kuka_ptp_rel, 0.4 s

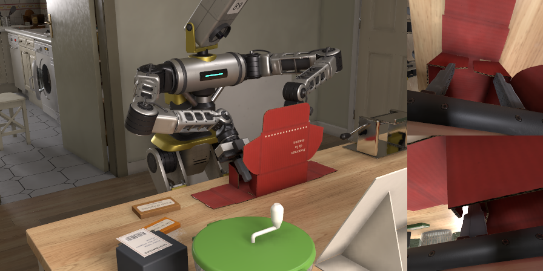R joints 78 35 -104 128 27 -86 101, 424 -95 822, 67 1 -74, -1 100 0, 0. L joints 98 34 -105 108 92 -77 -19, 410 109 853, 2 -1 -100, 100 -3 2, 70. Torso joints 337. Base. Camera 1569 -971 1397, -81 51 -29, 54 84 -3

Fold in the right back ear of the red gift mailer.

R: PTP_REL {A1 2.07, A2 -4.02, A3 3.31, A4 -1.91, A5 8.63, A6 -1.51, A7 -1.05}
R: GRIP(0.2)
L: PTP_REL {A1 0.00, A2 -0.06, A3 -0.03, A4 0.03, A5 -0.04, A6 0.02, A7 0.09}
L: GRIP(71.4)
